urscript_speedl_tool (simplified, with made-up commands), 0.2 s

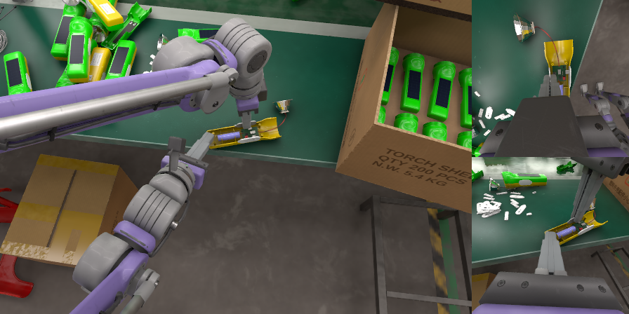R -48 647 329, 32 49 81, 93 0 -37, 0. L 36 644 370, 7 100 2, 17 1 -99, 1. Camera 677, 2 91 40, 100 -2 0

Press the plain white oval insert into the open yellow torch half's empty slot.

right: speedl(in_tool([0.009, 0.003, -0.006, 0.00, 0.00, 0.00]), a=5)
right: rq_move(255)
left: speedl(in_tool([0.001, -0.002, -0.034, 0.00, 0.00, 0.00]), a=5)
left: rq_move(255)
